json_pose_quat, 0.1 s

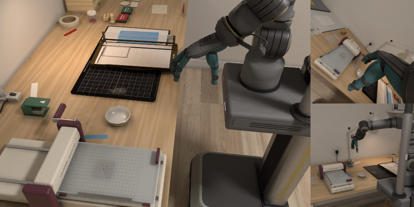R 299 317 373, 4 0 -100, 100 0 4, 74, tips 13 -4 105, 18 82 105, 3 84 105. Camera 326 838 770, 9 -73 -68, -99 -13 0
{"arm": {"position": [0.299, 0.317, 0.373], "rotation": [0.015, 0.707, 0.707, 0.013], "gripper": 0.074, "thumb": [0.013, -0.004, 0.105], "index": [0.018, 0.082, 0.105], "middle": [0.003, 0.084, 0.105]}}

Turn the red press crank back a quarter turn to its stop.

{"arm": {"position": [0.359, 0.301, 0.350], "rotation": [0.024, 0.707, 0.707, 0.023], "gripper": 0.064, "thumb": [0.013, 0.006, 0.106], "index": [0.018, 0.075, 0.106], "middle": [0.003, 0.081, 0.105]}}
